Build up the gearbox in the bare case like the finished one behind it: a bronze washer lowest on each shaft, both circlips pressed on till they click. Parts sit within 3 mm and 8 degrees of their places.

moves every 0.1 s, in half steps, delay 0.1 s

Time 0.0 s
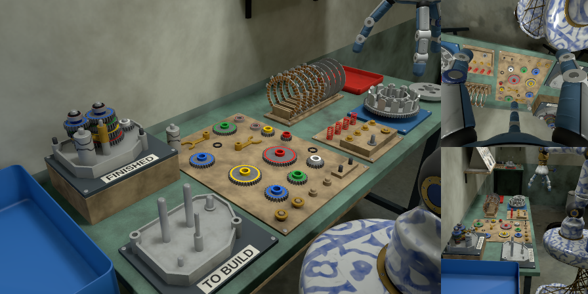C531 R581559417500600499409500458142t500418647i571541647m429541647e582494336

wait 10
Rt500506500i495497500m505497500
R500502500502500500500t500512500i490494500m510494500
Rt500511500i490494500m510494500
Rt500509499i491495499m509495499
Rt500506500i491495500m509495500
Rt500505500i490495500m510495500
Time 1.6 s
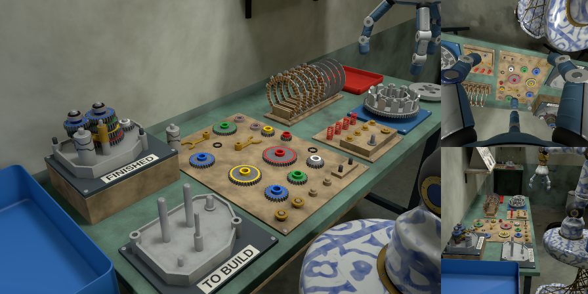C531 R581560417500600500409500458119t500432647i558533647m442533647e582494336

Rt500506500i490494500m510494500
Rt500507500i490494500m510494500
Rt500508500i490494500m510494500
Rt500508500i490494499m510494499
Rt500508500i490494495m510494495 B503495500
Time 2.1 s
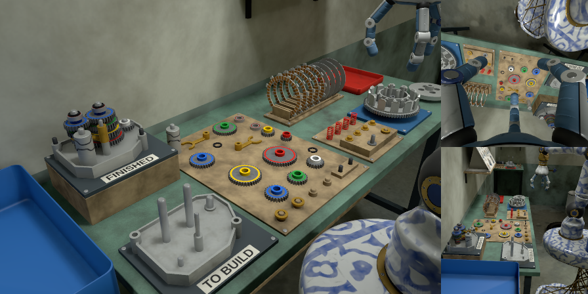C531 R581560417500600500409500458089t500442647i543525647m457525647e582494336

Rt500508500i490494491m510494491 B509483500
Rt500508500i489494487m511494487 B516470500
Rt500510497i490494490m510494490 B521459500
Rt500512492i495497494m505497494 B524455499
Rt500512489i497498498m503498498 B524455499
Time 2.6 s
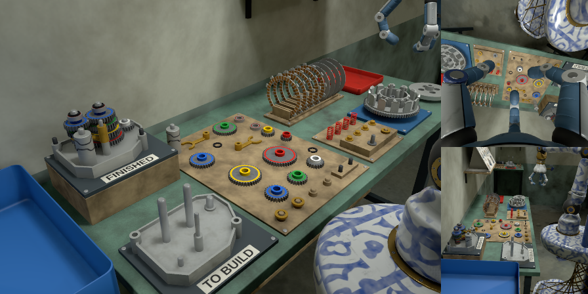C531 R591560430500600500409500458055t500456645i527516633m473516633e591494346

Rt500512489i497498500m503498500 B520462500
Rt500510493 B514473500
Rt500507500i492496497m508496497 B507488500
Rt500495504i499500500m501500500
Rt500498499
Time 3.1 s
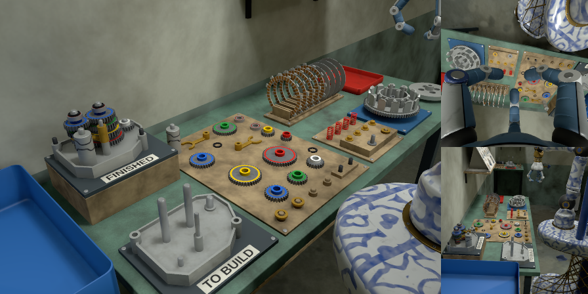C531 R601560444500600500409500458035t500472635i521512631m479512631e603494362

Rt500500497
Rt500504497
Rt500503499
Rt500503499
hold
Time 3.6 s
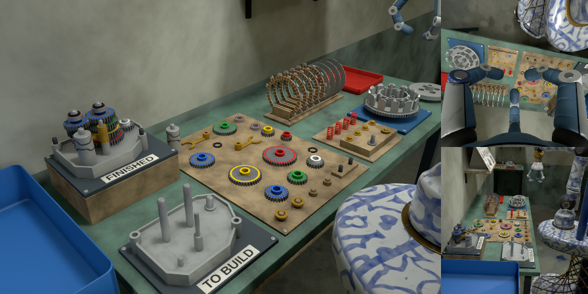C531 R601560443500600500409500458038t500473633i523514633m477514633e602494362

Rt500501500
hold
R498500500
R485506492500498500500
R468512480500494500500
R447524469500490500500
R430538461500484502500
R425548456500480502500
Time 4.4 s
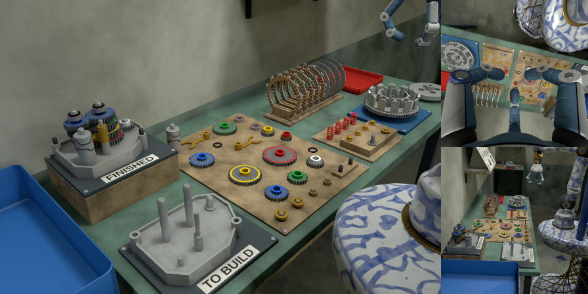C531 R594563439500600500411500454037t500473633i523514633m477514633e604494358

R423550454500476500500
R423552456500474500500
R425554456500476502500
R427556456498476502500
R427558458498474502500
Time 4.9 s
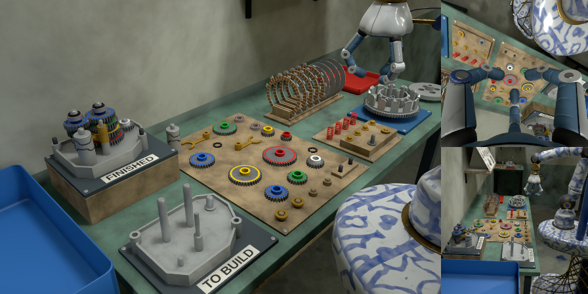C531 R573577426501600501423501436037t500473633i523514633m477514633e606495354

R427562458500474502500
R429564459500476502500
R430566461500476502500
R432568463499474504500
R436572464499474504500
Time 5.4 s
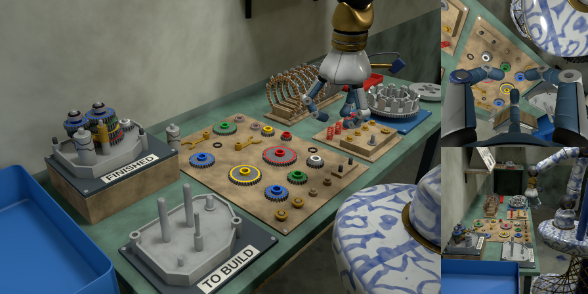C531 R554595414501600500440501420037t500473633i523514633m477514633e602494361

R440576466500476502500
R445582471500478502500
R453586474500480502500
R466578482500486502500
R481566492500490502500
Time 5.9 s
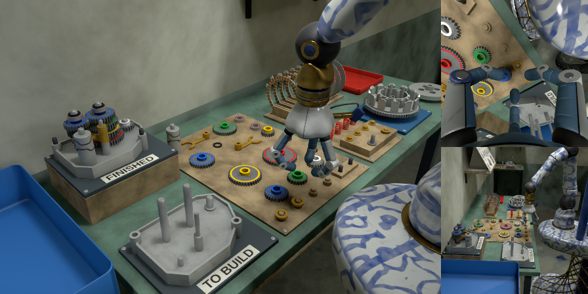C531 R539616405501600500460501408037t500473633i523514633m477514633e586494376

R492540497
R498514500
hold
hold
R504512499
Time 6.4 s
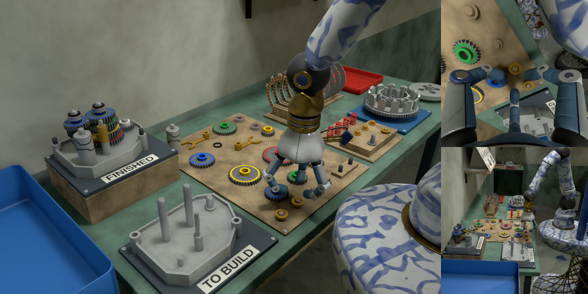C531 R536626404500600500464500407037t500473633i523514633m477514633e578496383

R508526499
R506530501
R502528500t500503500i498498500m502498500
R500522500t500505500i496497500m504497500
R500514500
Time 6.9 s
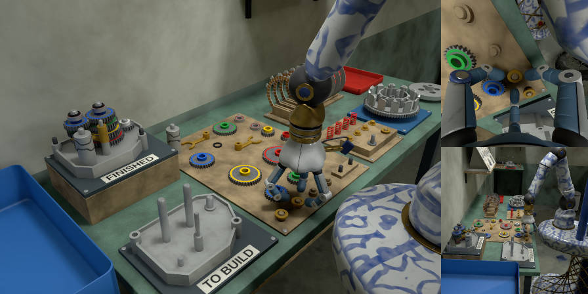C531 R538632403500600500464500407037t500474633i523513633m477513633e573498386

Rt500504500i496498500m504498500
Rt500503500i496498500m504498500
R500500500t500503500i496498500m504498500
Rt500503500i496498500m504498500
Rt500499500i499500500m501500500
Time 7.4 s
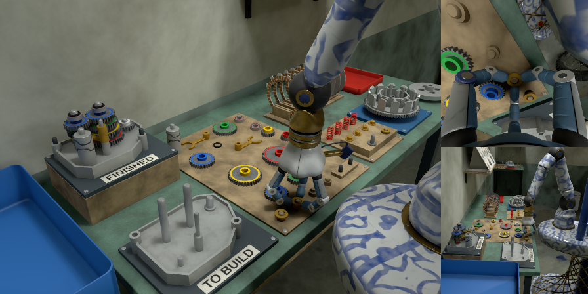C531 R538634403500600500464500407024t500480633i517510633m483510633e571498388

Rt500501499i497498498m503498498
Rt500502498i495497497m504497497
Ri496497497
R500498500t500503498i496498498m504498498
R500480500
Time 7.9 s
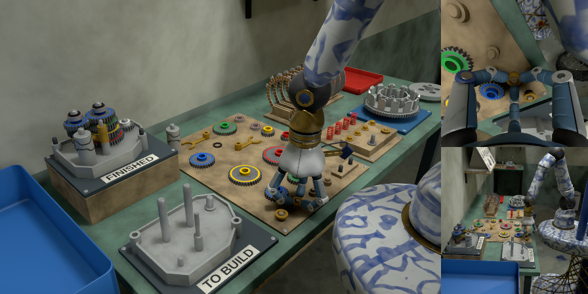C531 R538633403500600500464500407021t500480632i516509632m484509632e571498388

R494460497i496498498
R477444489t500503499
R456436480
R439438472
R427444469
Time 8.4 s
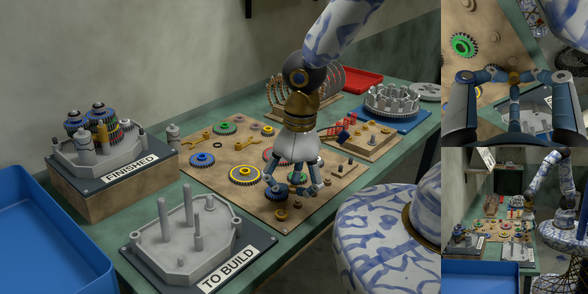C531 R532622401500600501464500407020t500481632i515509632m485509632e579495381

R420450466
R418454463
R416460463
R416464463
R414468463
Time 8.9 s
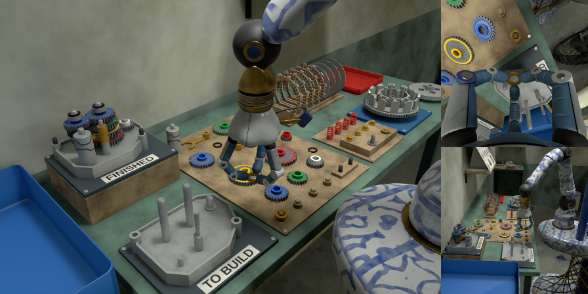C531 R511608391500600501464501407020t500481632i515509632m485509632e574496379

R414470461
R412474461
R412480463
R414488463
R420496466i496497498m503497498
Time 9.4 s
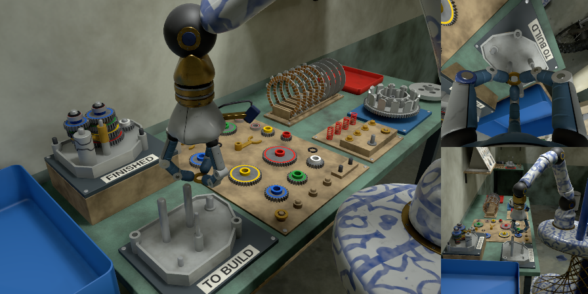C531 R487601380501600501464501407020t500481632i515509632m485509632e559502381

R441510474
R464518483
R483512492
R496504499
hold
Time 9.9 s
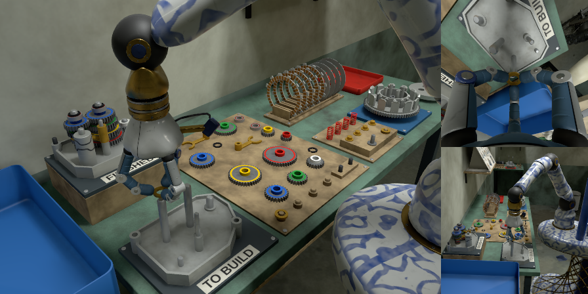C531 R473603374500600500464501407020t500481632i515509632m485509632e548509381

hold
R500508502
R498518502
R498522502
R500522500
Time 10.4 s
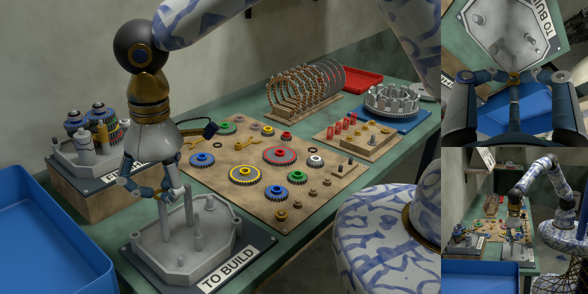C531 R473605374500600500464500407020t500481632i515509632m485509632e547509382

R502532500
R500548500
R500556500
R500556500
R500556500
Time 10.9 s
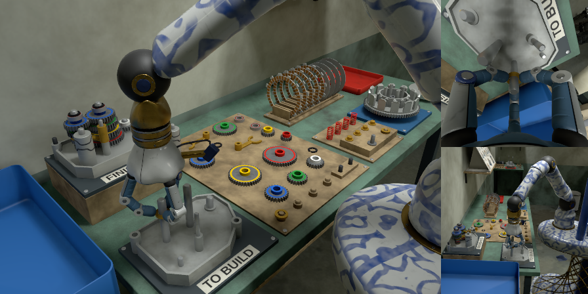C531 R473616374500600500464500407020t500481633i515509632m484508632e543512382

R500552500
R500534500e486512496
R500516500i498497498m502498499e495504495
R500504500e498500498
Ri497497498e500500498
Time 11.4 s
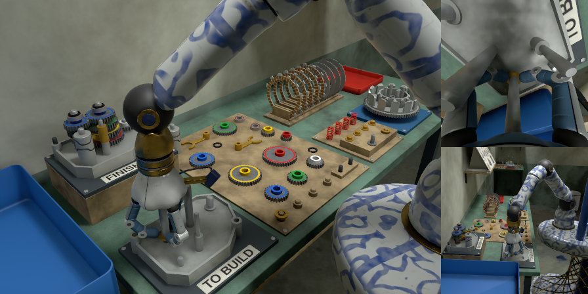C531 R473627374500600500464500407020t500481633i515508632m484508632e538517382

hold
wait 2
Ri497499498
Rt500501499i499499499m501499499
R500498500t500499500i500499500m501500500
R500496500i501500500m499501500
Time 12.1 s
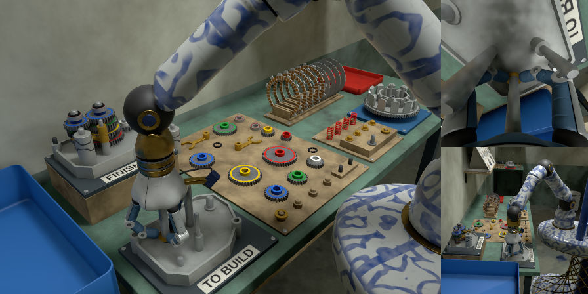C531 R473627374500600500464500407020t500481632i516508632m484508632e538517382

R502496500t500498500i502501500m498501500
R502484500t500497500i503502500m497502500
R500464500t500495500i505504500m495503500
R500440500i504504500m496503500
R502416500
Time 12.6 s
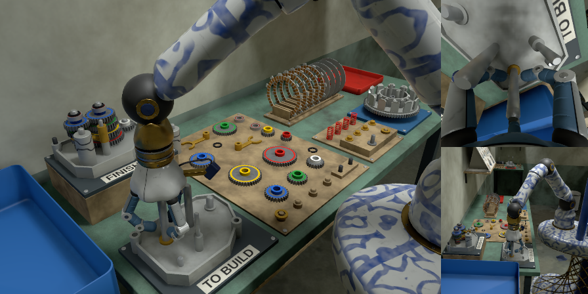C531 R473621374500600500464500407029t500476633i520510632m481510632e540515382

R504412501t500497500i503503500m497503500
R508426503t500498500
R523452509
R550474518
R577492526
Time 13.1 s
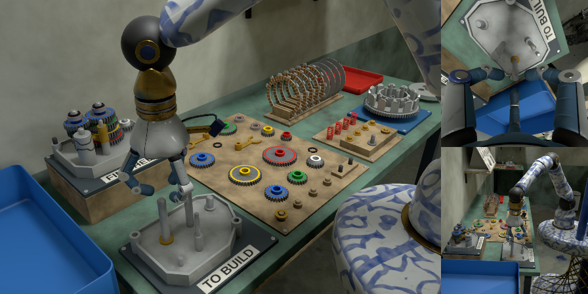C531 R477603376499600500464500407037t500473632i523513632m477513632e550507381

R595506532
R601518533
R599526533
R598534535
R596540534
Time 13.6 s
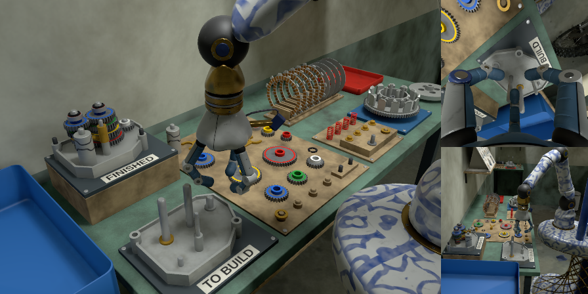C531 R503607385499600500464500407038t500473632i523513633m477514632e568498380

R593546532
R587552529
R573558525
R550558518
R525544509
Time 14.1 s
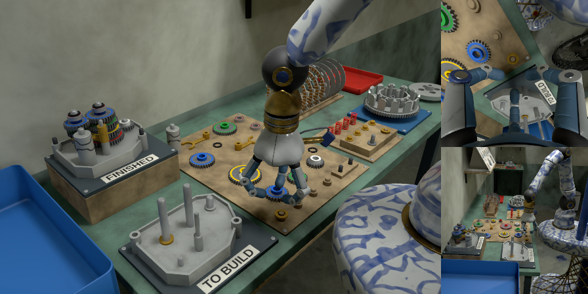C531 R525621393499600500464500407038t500473632i523513633m477514632e577496380

R510518503
hold
R500498500
hold
hold
R500516502
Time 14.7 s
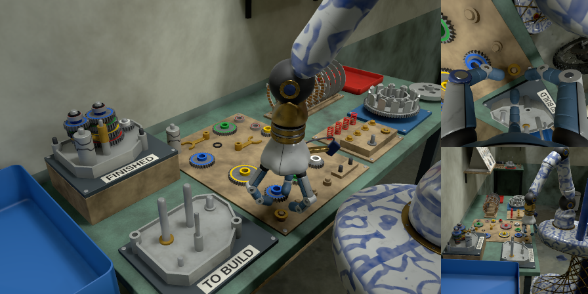C531 R528625394500600500464500407038t500473632i523513633m477514632e574497382

R500530502
R500532500
R502528500t500504500i498499500m502499500
R500520500t500506500i496498500m504497500
R500514500
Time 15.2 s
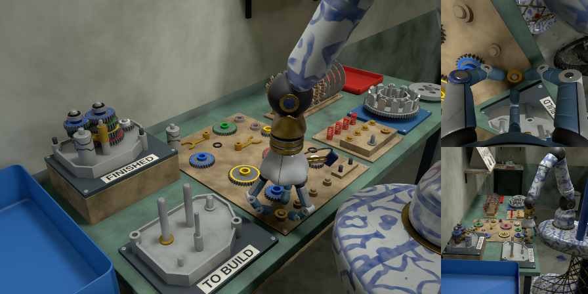C531 R528632394500600500464500407037t500474632i523513632m477513632e568499385

R500508500t500504500i496498500m504497500
Ri496497500m504498500
Rt500502500i496497500m504498500
Rt500503500i496497500m504498500
Rt500499500i499500500m501500500
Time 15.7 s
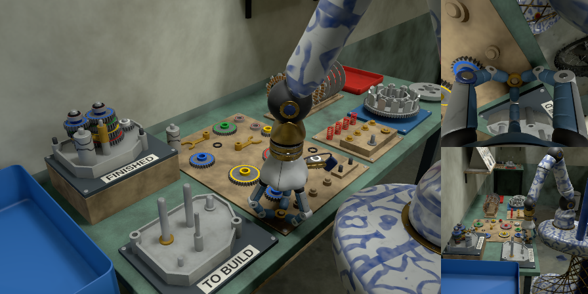C531 R528634394500600500464500407024t500480633i518510633m483510633e566500386

Rt500501499i497499498m503499498
Rt500502498i495498497m504497497
hold
R500496500t500503498m504497498
R498474500t500503499i496498498
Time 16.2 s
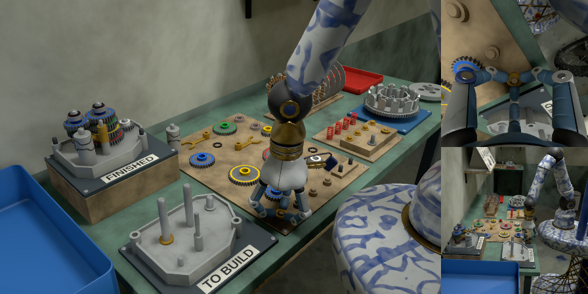C531 R528634394500600500464500407021t500481632i516509632m484509632e567500386

R492450499
R472430494
R447420487
R425426484i497497498
R413434483
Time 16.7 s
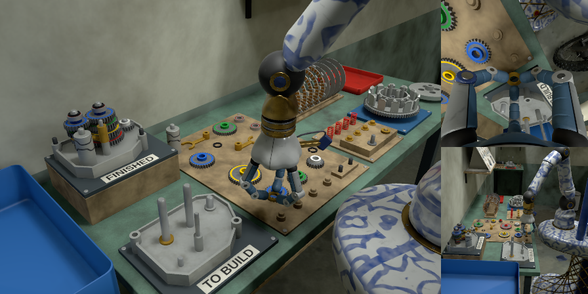C531 R521619393500600501464500407020t500481632i515509632m485508632e575496381

R406442480
R402450479
R400460479e445520507
R402468479
R420486482
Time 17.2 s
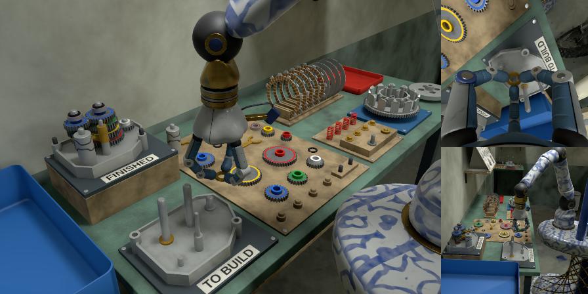C531 R496604387500600500464501407020t500481632i516508632m485508632e565500382

R445502489
R470504494
R492502499
hold
hold
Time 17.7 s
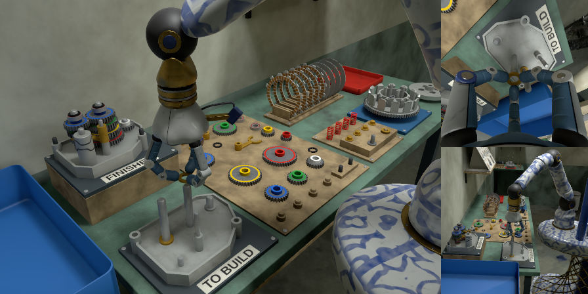C531 R483603384500600500464500407020t500481632i516508632m485508632e556504383

R500510500
R500518500
R500520500
R500522500
R502534500
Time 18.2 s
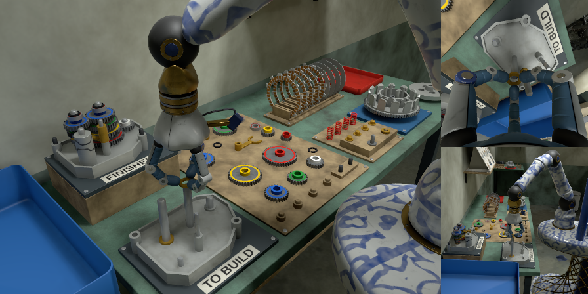C531 R483606384500600500464500407020t500481632i516508632m485508632e554505384

R500548500
R500554500
R500556500
R500556500
R500552500
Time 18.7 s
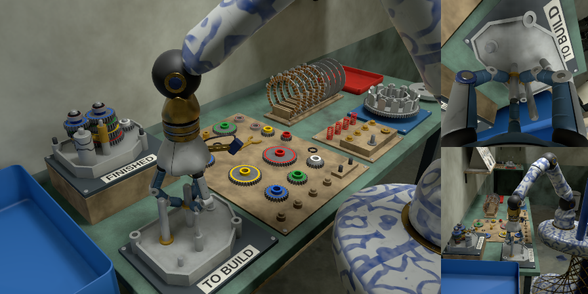C531 R483619384500600500464500407020t500481632i516508632m485508632e549509385

R500534500
R500516500
hold
hold
hold
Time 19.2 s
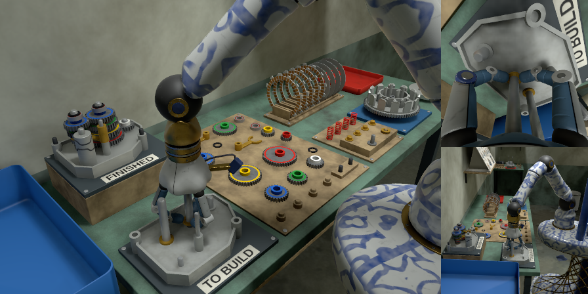C531 R483627384500600500464500407020t500481632i516508632m485508632e545512386

Rt500502499i499499499m501499499
R500498500t500500499i499500500m501500500
R500496500t500499500i501501500m499501500
R500492500t500498500i502501500m498501500
R502480500t500497500i503501500m497501500
R502464500t500495500i505503500m495503500
R502440500m495503500
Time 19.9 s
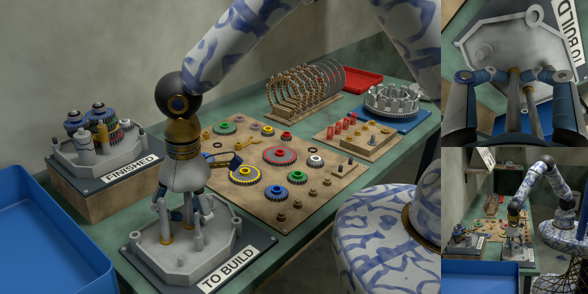C531 R483625384500600500464500407024t500479632i518509632m483509632e546511386

R500420500
R500410500
R500412500
R500426500
R502444500i500501500
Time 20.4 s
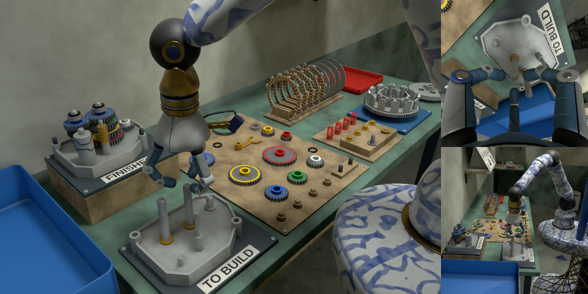C531 R483604384499600500464500407033t500475632i522512632m478512632e556504384

R500470500
hold
hold
hold
Rt500500501i500500501m500501501
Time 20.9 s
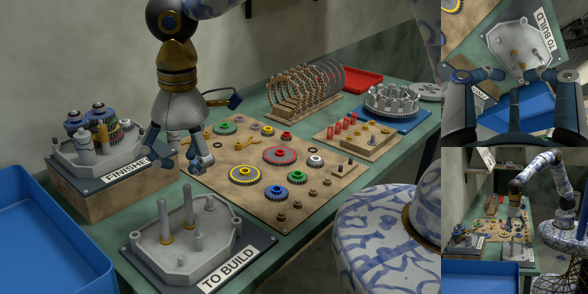C531 R483596384500600500464500407034t500475632i521512632m478512632e558503383

Rt500493506i506503506m494504506
Rt500477514i521512514m479512514
Rt500459515i534519515m466519515
Rt500456509i539522509m461522509
Rt500466501i531518501m469518501
Rt500481497
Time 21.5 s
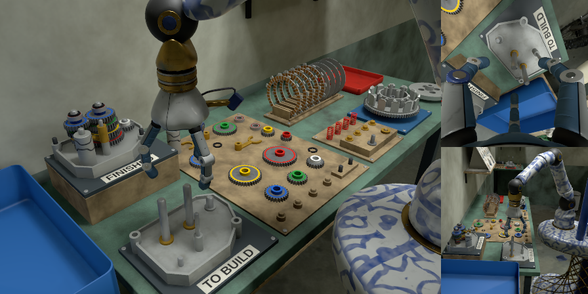C531 R483596384500600500464500407108t500437649i553530649m447530649e558503383

hold
hold
R512498518t500505500i499499499m502499499
R527498540500498500500t500513500i493496499m507496499
R541504562500496500500t500514500i490495500m510494500
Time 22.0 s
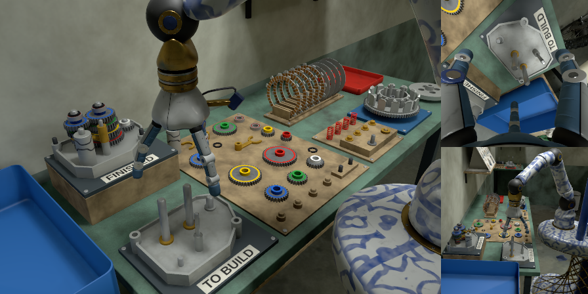C531 R484596385500600500464500407142t500419647i570540647m430540647e559502383

R549510575500494500500t500510500i490494500m510494500
R554512583500492500500t500506500i490494500m510494500
R558514584500492500500t500504500i490494500m510494500
R556516584500492500500t500504500i490494500m510494500
R554518583502492498500t500505500i490494500m510494500
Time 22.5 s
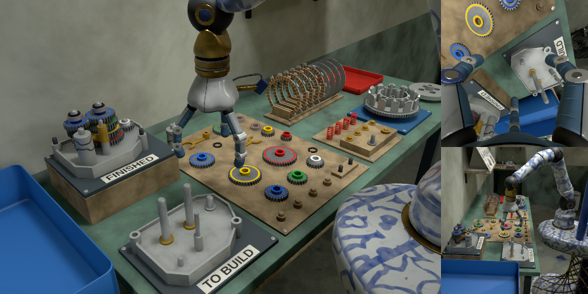C531 R497599406499600500470499405111t500435647i555531647m445531647e567500387

R556518586502492498500t500507500i490494500m510494500
R556518584500492498500t500508500i490494500m510494500
R556520584500492500500t500508500i490494500m510494500
R556522584502492500500t500508500i490494500m511494500e505504523
R554522581502490498500t500508500i489494500m511494500
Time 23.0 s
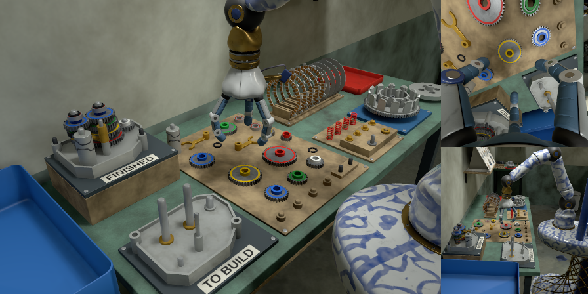C531 R512604429500600499477499403082t500445647i540523647m460523647e572500394

R554522581502490498500t500509500i489494500m511494500
R556524584502492500500t500511500i489494500m510494500
R554526581502492500500t500512500i495497500m505497500
R554528579500492500500t500512500i496498500m504498500
R554530581500492500500t500513500
